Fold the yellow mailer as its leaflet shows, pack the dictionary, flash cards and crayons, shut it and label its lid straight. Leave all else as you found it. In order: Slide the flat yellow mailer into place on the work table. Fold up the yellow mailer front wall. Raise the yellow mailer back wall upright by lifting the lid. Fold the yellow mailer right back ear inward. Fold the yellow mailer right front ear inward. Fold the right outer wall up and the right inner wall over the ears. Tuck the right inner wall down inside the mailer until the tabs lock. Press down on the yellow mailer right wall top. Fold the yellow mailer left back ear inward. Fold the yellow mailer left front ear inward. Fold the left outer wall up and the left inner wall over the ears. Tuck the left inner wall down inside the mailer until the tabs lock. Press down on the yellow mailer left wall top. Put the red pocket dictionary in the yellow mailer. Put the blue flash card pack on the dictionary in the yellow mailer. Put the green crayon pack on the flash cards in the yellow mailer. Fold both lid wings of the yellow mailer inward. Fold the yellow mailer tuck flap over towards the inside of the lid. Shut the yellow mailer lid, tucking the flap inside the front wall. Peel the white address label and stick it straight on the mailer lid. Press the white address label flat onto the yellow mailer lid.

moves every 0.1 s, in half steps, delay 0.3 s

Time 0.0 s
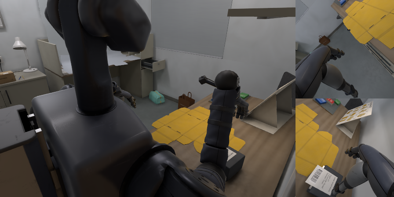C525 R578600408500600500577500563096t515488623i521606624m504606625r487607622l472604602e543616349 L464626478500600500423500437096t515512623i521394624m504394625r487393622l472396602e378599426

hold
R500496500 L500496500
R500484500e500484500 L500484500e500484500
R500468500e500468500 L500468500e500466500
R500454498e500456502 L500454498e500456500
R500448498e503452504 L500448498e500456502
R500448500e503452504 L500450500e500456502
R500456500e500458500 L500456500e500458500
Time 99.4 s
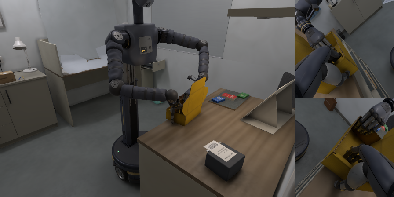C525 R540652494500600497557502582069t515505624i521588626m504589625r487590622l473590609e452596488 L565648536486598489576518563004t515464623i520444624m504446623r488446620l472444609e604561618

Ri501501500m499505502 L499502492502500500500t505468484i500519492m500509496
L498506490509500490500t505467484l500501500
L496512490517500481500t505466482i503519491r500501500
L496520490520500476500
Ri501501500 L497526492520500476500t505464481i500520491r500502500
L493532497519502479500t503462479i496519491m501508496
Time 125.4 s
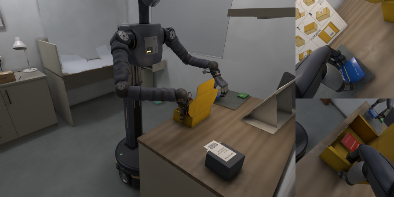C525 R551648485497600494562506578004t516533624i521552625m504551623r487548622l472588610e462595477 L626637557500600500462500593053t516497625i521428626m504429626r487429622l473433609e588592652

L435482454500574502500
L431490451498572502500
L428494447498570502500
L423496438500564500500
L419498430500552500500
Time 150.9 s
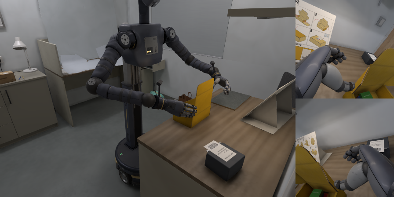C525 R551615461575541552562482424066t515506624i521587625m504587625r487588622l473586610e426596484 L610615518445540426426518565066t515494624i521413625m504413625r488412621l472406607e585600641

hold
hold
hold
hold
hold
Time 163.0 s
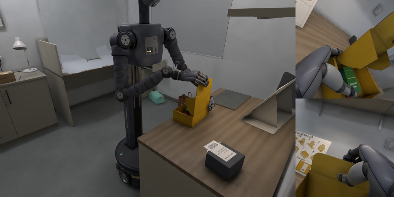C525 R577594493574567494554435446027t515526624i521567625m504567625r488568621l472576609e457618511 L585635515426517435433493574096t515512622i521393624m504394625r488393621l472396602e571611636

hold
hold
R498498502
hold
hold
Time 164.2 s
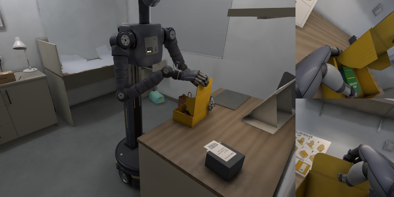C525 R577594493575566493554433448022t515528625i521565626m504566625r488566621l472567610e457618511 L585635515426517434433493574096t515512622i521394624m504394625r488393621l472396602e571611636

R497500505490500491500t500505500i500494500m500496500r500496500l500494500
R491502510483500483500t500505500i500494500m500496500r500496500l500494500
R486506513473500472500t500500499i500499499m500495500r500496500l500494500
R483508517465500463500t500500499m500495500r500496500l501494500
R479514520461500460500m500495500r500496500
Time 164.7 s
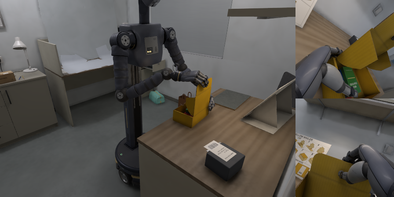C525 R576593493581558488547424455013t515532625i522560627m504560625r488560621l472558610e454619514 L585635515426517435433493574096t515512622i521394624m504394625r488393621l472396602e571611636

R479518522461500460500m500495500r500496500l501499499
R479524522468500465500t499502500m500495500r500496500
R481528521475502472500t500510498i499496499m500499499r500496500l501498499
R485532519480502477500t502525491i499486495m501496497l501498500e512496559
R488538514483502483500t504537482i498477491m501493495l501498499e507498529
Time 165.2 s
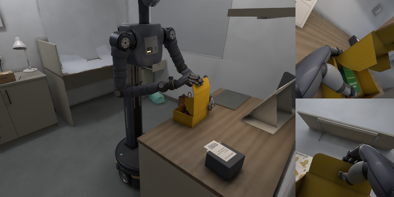C525 R571595498594525477521404481011t516530624i521561626m504553625r488555621l472556609e450622542 L584635515426517435433494574096t515512622i521394624m504394625r488393621l472395602e571611636

R491542508489500486500t504536480i499475489m501492495l501496499e502498512
R493540505494500489500t503530483m500489494r500499500l500496499e500500500
R496540501t502526485m500487493l499498500e496502488
R500544498t502526486i502478490m501485492r500495498l500498500e495502483 L500500498
R505546491r501493497l500497499e499502482
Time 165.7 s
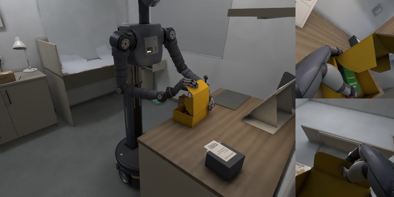C525 R568602502596506474505400495000t517545620i518556624m504554624r488553622l473554609e451621549 L585635515426517435433494574096t515512622i521394624m504394625r488393621l472395602e571611636

R508544488i501481491r501492496e504502485
R510538488t503530483i500484492m502484491l500496499e508502488
R511532490505500503500i499487493r501490495l499496499
R509530490t505534480i499485493m501487494r501491496l501497499
hold
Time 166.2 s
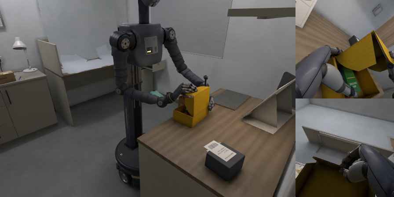C525 R568608501596503474502400498000t515540623i519552623m503556625r487556623l472555609e451622546 L584635515426517434433494574096t515512622i521394624m504394625r488393621l472395602e571611636

hold
Ri503484492r502491496 Ll500501501
hold
hold
R501508496510500509500t503518492i501492497m499493497r500495498l500498500
R498494500512500510500t499500500i499500500m499500500r499500500l499500500
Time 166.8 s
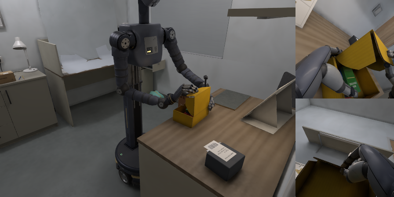C525 R569609501596502473502400499000t515540622i519553623m506556626r487558623l472556610e452622545 L584635515426517434433494574096t515512622i521394624m504394625r488393621l472395602e571611636

R496482503512498508500t500498500i499502500m500502500r499502500l500502500
R494472503512498508500t500497500i499503500m501503500r500504500
R493462505512500512500t500497500i499503500m501504500r500505500l500504500
R489456510515500516500t500492501i499508501m500509500r501510500l500509500
R483454517519500519500t500483501i500518501m499516500r501512499l499517500
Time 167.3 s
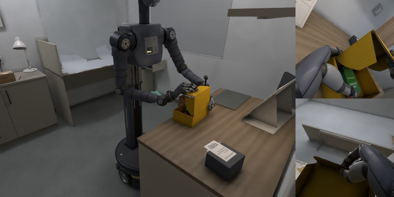C525 R568605501596509474508401493003t515539623i518556624m505558626r486559623l472557610e448622546 L585635515426517435433493574096t515512622i521394624m504394625r488393621l472396602e572611636

R479454520522500523500t500478501i501521501m499519499r501517499l500521500
R492450513525502526500i501517501m499513499r500513499
R511446502528504532500i501509500m499507499l501510499
R533446488530506535500i503503500r500503500
R547448480529506538500t501498500e600508432 Ll500499500
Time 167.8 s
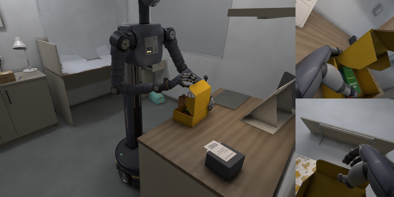C525 R564594505592532477527407475045t514517624i518577625m505578626r487578622l472579610e441621546 L584635515426517435433493574096t515512622i521394624m504394625r488393621l472396602e572611636

R553448475529506538500e625496410
R553456475531506539500e631478399
R549484478531506537500e611466402
R546514482528504536500e581462413
R540534485526502534500e556462424
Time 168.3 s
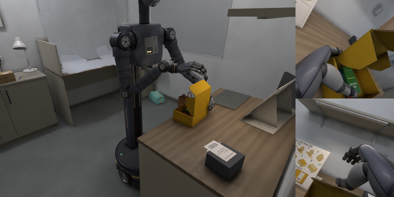C525 R576581501574566486552431451052t515513624i521580625m504581625r487581622l472583609e468620526 L585635515427517434433493574096t515512622i521394624m504394625r488393621l472396602e572611636

R535540488525500530500e541462430
R529538491520500525500e529468442
R521530494515502518500e521474456
R512516496510502511500e510484476
hold
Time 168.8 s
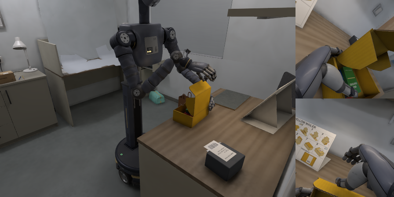C525 R586590498550586504568464436052t515513624i521580625m504581625r487581622l472583609e483611507 L585635515426517434433493574096t515512622i521394624m504394625r488393621l472396602e571611636

hold
Ll499498499
hold
hold
R495518505509498503500e486500488 Ll501500500
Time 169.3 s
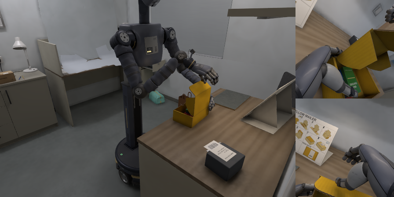C525 R587591498548588507568468435052t515513624i521580625m504581625r487581622l472583609e485608504 L585635515426517435433493574096t515512622i521394624m504394625r488393621l471395602e571611636

R488534510517496505500e476498476 Ll501501501
R480536514520496509500e473496470
R475530520518498511500e477494471
R472530527516500513500e481492473
R470530529513500516500t499499501e484492476
R470532529507500515500t499499501e486498490
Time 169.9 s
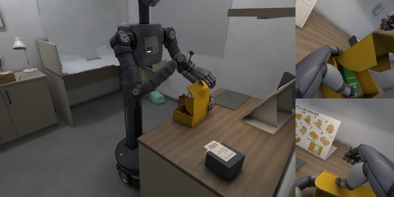C525 R583598501542589519571480433051t516514624i521580625m504581625r487581622l472583609e480608498 L585635515426517435433493574096t515512622i521394624m504394625r488393621l472396602e571611636

R471534531502500514500t498498501e488506504
R471538531496502515500
R473536531492502513500t498498500
R476536528492500512500t498498500
R480532524491500510500
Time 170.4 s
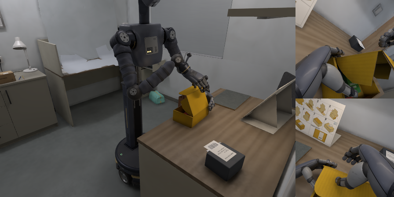C525 R574607510529593522572494431051t516514625i521580625m504581625r487581622l472583609e476608496 L585635515426517435433493574096t515512622i521394624m504394625r488393621l472396602e572611636

R486520514
hold
hold
hold
Rt499500499
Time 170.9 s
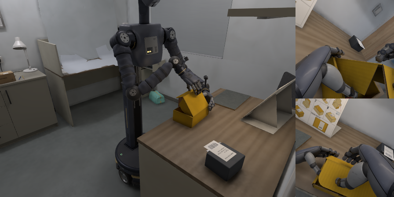C525 R570613514524595518572495431053t515512625i521580625m504581625r487581622l472583609e474610499 L585635515426517434433494574096t514512622i521394624m504394625r488393621l472396602e571611636

R500500500498500500500 Lt502499500
R498502502490500502500 L500500502
R499504508480500503500 L499500504500498500500t502498500
R499512506477502498500 L499500504
R501518504480502487500 Lt501497501
R504524497488500490500t500501500
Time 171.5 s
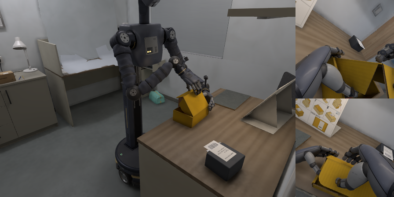C525 R569613515523597511572491432053t515512624i521580625m504581625r487581622l472583609e476609499 L584635515427517434432494573096t516511622i521394624m504394625r488393621l472395602e571611636

R509524490500500498500
R515522483507500507500t500501501 Ll500501501
R519520481512500512500 Lt501498500
R516514485510500511500t499502501
R507506493505500505500 L500500500
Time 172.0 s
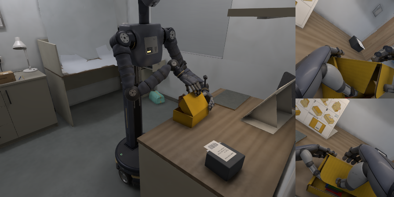C525 R571617514527596504571483432053t515512624i521580625m504581625r487581622l472583609e473610499 L584635516427517434432494573096t515510623i521394624m504394625r488393621l472395602e571611636

Rt500505500 Ll499501501
Rt500506500
Rt500506500
Rt500506500
Rt500507499 L502502500502502500500
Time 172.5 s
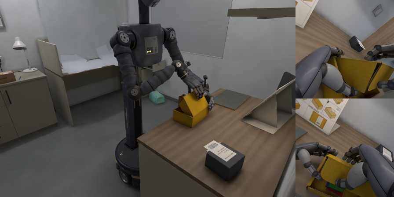C525 R573619512520597510573492432055t515511625i521580625m504581625r487581622l472583609e476609499 L584635516427517434432494573096t516508623i521394624m504394625r488393621l471395602e571611636

L509502503503512495500
Rt500507499 L515504506506526489500t500502500l500502501
R504504497 L523504506510540484500t499504500
L528504508510548478500l501500500
Rt500504500m500499500 L525506502511546470500l500499499
L517508495510542462500l500499499
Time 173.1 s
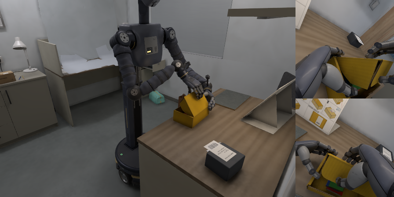C525 R573619512520597509572492432051t515514624i521580625m504581625r487581622l472583609e476609499 L587636518416528453450495586096t516511623i521394624m504394625r488393621l472397603e578608632

L511508490507538456500
R500504498 L506510487505536455500
R498512500t500503501e491500495 L504512485505534455500
R496520503500500498500 L502510488505534455500
R495524505493500493500 L502508489504528463500
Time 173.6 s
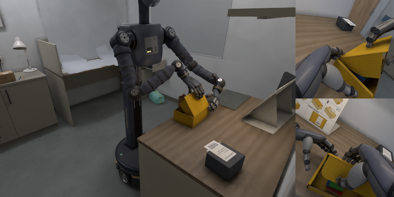C525 R573620512520597509572491432051t515514624i521580625m504581625r487581622l472583609e476609499 L591640518422561487484501599096t515512623i521393623m504394625r488393621l473399604e591600619

R493522507487500486500 L501508492502520473500i500502501
R491522508485500482500t500504500i500499500r500497500l500497500 L499506496502510486500i500503501
R491522508483502481500t501509499i500496500m500498500r500494500l500494500
R491522510480502479500t500508499 Li500504501
R489524510478500477500r500499500 Li500505501
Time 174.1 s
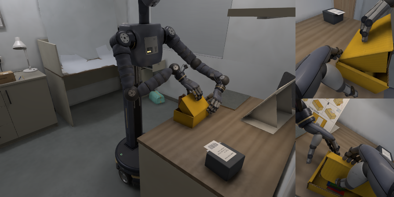C525 R571624514528596502572480433054t515511625i521580625m504581625r487581622l472583609e469612500 L592642516438579501502500600096t515512623i521392623m504394625r488393621l473399604e595596612

R486526513478500475500i500499500 Li500507502
R484524515477500473500e452510516 Li500508502
R489516510485500482500 Li500510503
Rt500508500i500496500m500496500l500498500 Li500511503
R500502500t500506500i500497500m500497500 Li500511503
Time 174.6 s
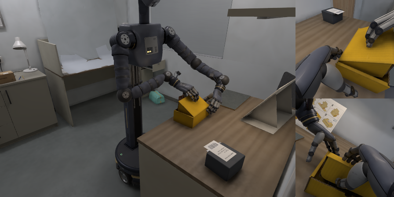C525 R568629516547587484564454439051t515513624i521578625m504581625r487580622l472577609e458615504 L592642516438579501502500600096t515512623i521395624m504394625r488393621l473399604e595596612

Rt500504500i500498500r500499500 L500500502500502500500i501511503
Rt500504500
Rt500503500i500499500
L498502502
Rt500503500i499500500m500499500
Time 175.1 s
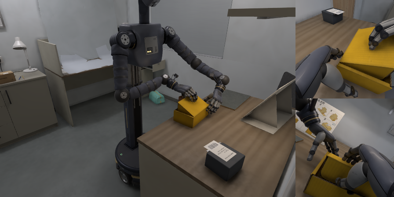C525 R568630517550585482563450440051t515512625i521577626m504580626r487580622l472576609e456615505 L592642516438579501502500600096t515512623i521400626m504394625r488393621l473399604e595596612

hold
hold
Rt500503500
Ri501500500
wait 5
Rt500502500
hold
hold
hold
Li501507501
hold
hold
hold
Li500508502
hold
hold
R500500500500500502500
R493498505513500518500t500501500 Li500507501
R486496513526498534500t500499500m500501500
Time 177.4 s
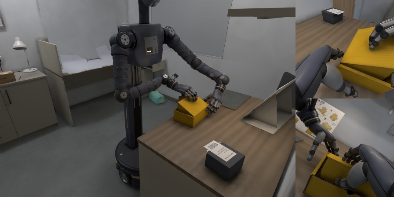C525 R568630517550585482563451440053t515511625i521577626m504579626r487580622l472576609e456615505 L593642516438579501502500600096t515512623i521401626m504394625r488393621l472398603e595596612

R484500515525498538500t500499500i500502500m500501500r500501500l500502500e539496493
R489508516518502535500t500498500i500503500m500501500r500503500l500504500e543496501 Li500503501
R490516514509504529500t500496500i500505500m500502500r500504500l500505500 Li500490498
R490522516502502522500t500492500i500511500m500507500r500509500l500512500 Li500487497
R490524514496502515500t500493500i500512500m500508499r500510500l500515499 Li500488497
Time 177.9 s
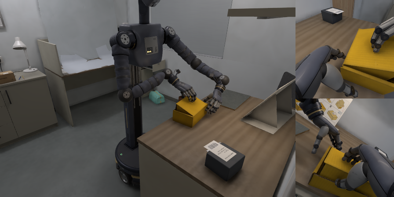C525 R564631520524597497573480434059t515509625i521580626m504585626r487582622l473578609e464615504 L592642516438579502503500600096t515512623i521408627m504394625r488393621l472397603e595596612

R491520510495502509500m500507499
R495520505m500505499
R498518502
Rm499500500
hold
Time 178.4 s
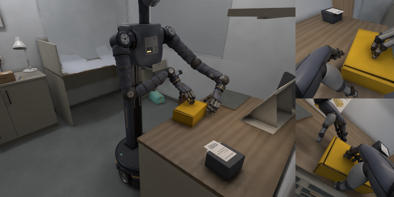C525 R561636523514599495573486434077t515501625i521592626m504595625r487593622l473592608e467615507 L592642516438579502503500600096t515512623i521394624m504394625r488393621l472397603e595595612

R500506498m500498501
Rm500497501
hold
Rm500496502
hold
Rm499495502
Rm499495501
hold
Rm499494501
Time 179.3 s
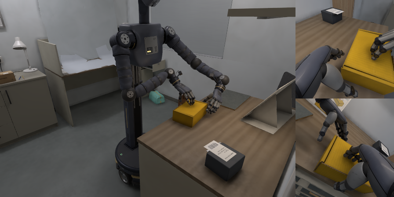C525 R561636523515599494573484434078t514501625i521592626m504595625r487593622l473592608e466615507 L592642516438579502503500600096t515512623i521394624m504394625r488393621l472397603e595595612

hold
hold
Rm500493500
hold
hold
Rm500493500
Rm500493500
Rm500492500
hold
hold
Rm499492501
hold
Rm499491501
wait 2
R491502495489496494500t501502500i500497500m500492500r500498500l500496501 L509500490
R484496487475494484500t501510500i500489500m500487500r500489500l500488501 L517500481500502500500
R488494478470496477500t500511500i500489500m500488500l499488501 L518498477500504500500
R496498474473498474500t500510500i500489500m500489500r500489499l499492499e466494479 L517500479500504500500
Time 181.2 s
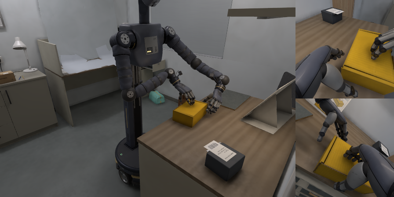C525 R561636522517598490574481435074t515501625i521592626m504589626r487593622l473591608e465615507 L593642516438579502503500600096t515512623i521394624m504394625r488393621l472397603e595595611

R507502479480498477500t500510500m500495500l499499499 L510500486
R511500482487500484500t500508500i500495500m500497500r500495500l500498500
R514498486490500488500t500502500i500498500r500492500l500495500
R510492488490500489500t501511498i499493499m500496499
R494472499492500489500t500504499i500498499m500498499
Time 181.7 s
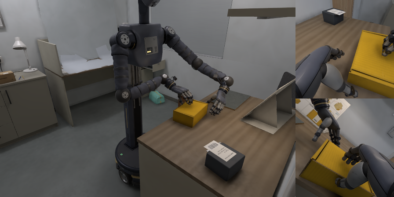C525 R561635516536589471569454444048t515514625i521578626m504576626r487579621l472579609e458614503 L596642511438579503505500600096t515512623i521394624m504394625r488393621l472397603e595594604

R479452506492500487500t500507499i500495499m500495499r500494500l500495500 L500500500
R474436490487502486500t499500500i500501500m500502500r500503500l500502500
R478430465485504484500l500503500e481484471
R487440433487506486500i500502501m500503501r500505500e480474455
R495456410490506489500e479470449
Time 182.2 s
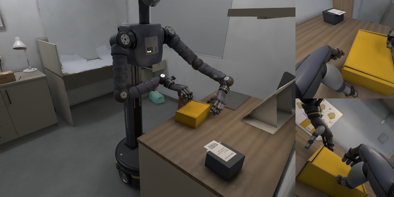C525 R559624513546580461561440449038t515520624i521573625m504572625r487572622l472574609e454614502 L596642512438579503505500600096t515512623i521394624m504394625r488393621l472397603e596594604

R501464398490508491500e480468451
R503462398488508490500e482466454
R501462398488508490500e483466456
R501464398490508491500e483468460
R502468394490508489500e486468464
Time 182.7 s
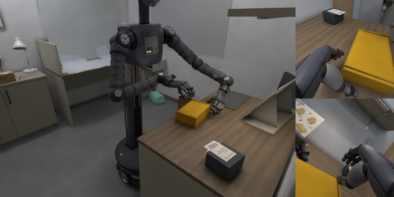C525 R558612491551571452552430452040t515519624i521574626m504574626r487575621l473576609e449606489 L597642511438579503505500600096t515512623i521394624m504394625r488393621l472397603e595594604

R502474394490508489500e486468468
R502478394488510490500e489472473
R502480394488510490500
R502484394490508489500
R502486392490508489500
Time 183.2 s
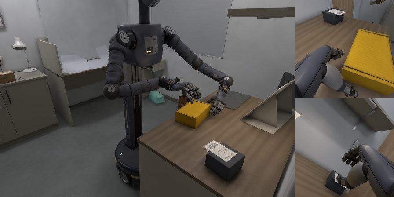C525 R559603459553560440541420456040t515519624i521574626m504574626r487575621l473577609e445597479 L597642512438579503505500600096t515512623i521394624m504394625r488393621l472397603e596594604

R504490392490508491500
R503490396490508491500e514484486
R502490415490508491500e516486487
R502494437493506493500
R501498467
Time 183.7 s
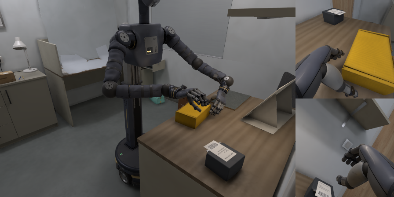C525 R560600430553550431531413460040t515519624i521574626m504574626r487575621l473577609e446593475 L597642511438579503505500600096t515512623i521394624m504394625r488393621l472397603e595594604

R500498490
hold
hold
hold
hold
hold
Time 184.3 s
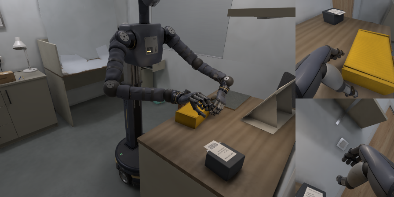C525 R561599424553547429528412462040t515519624i521574626m504574626r487575621l473577609e448592474 L597642512438579503505500600096t515512623i521394624m504394625r488393621l472397603e595594604

R500504502e500506500 L500498500e507500503
R500510502e500512500 Le509504505
R500516500e500518500 Le507510505
R500522500e500522500 Le507516507
R500528500e500528500 Le509520507
R500530500e500532498 Le509524507
R500534500e500536498 Le509526507
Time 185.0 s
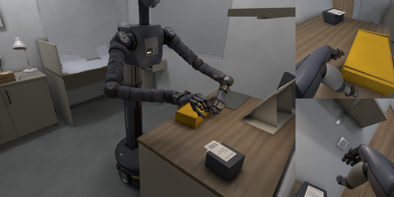C525 R561602424553547429528412462040t515519624i521574626m504574626r487575621l473577609e448595474 L597642511438579503505500600096t515512623i521394624m504394625r488393621l472397603e597596605

R500538500e500538500 Le511528506
R500540500e500540500 Le511528506
R500542500e500542500 L500498500e511528504
R500542500e500542500 Le511528504
R500542500e500542500 Le511528504
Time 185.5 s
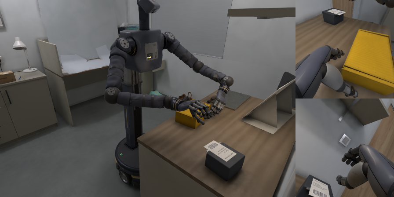C525 R561612424553547429528412462040t515519624i521574626m504574626r487575621l473577609e448605474 L597642511438579503505500600096t515512623i521394624m504394625r488393621l472397603e600603607

R500542500e500542500 Le511528502
R498540500e500542500 Le508530501
R498536500e500540500 Le508528501
R500532500e500534500 L500500500e508524501
R500528500e500530500 Le508518501
